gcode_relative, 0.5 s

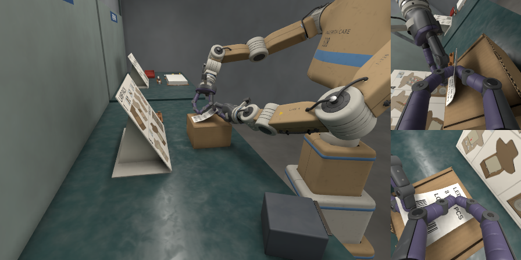R 539 -101 131, 21 70 -68, 96 -29 0, 0, tips 0 -8 145, 0 6 146. L 469 -89 140, 49 -85 -19, -60 -16 -78, 0, tips 0 5 145, 0 -7 146. Base. Camera 508 796 422, 5 -92 -39, -100 -6 2

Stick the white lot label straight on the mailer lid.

T1 G91 G1 X0.8 Y2.9 Z-17.2
